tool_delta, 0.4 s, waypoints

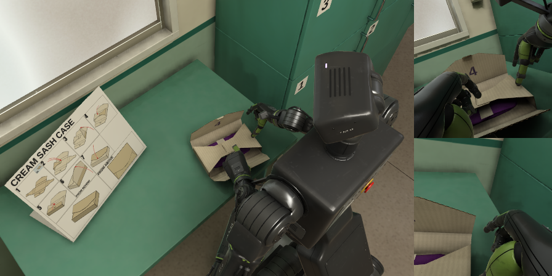R 164 1171 853, -47 88 2, -13 -9 99, 59, tips 16 -4 124, 15 96 126, 6 44 75, -10 40 66, -21 39 59. L 120 1153 675, 18 83 52, 45 40 -80, 40, tips 15 -9 115, 15 -84 116, 6 -44 74, -9 -40 66, -21 -39 59. Base. Camera 2028, 0 83 56, 100 0 0

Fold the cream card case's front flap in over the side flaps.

R499500501499500500499t498500500i500499500m500500499r500500500l500500500 L501443500497501499498t500498500i500500500m500500500r500500499l500500500 B500500500
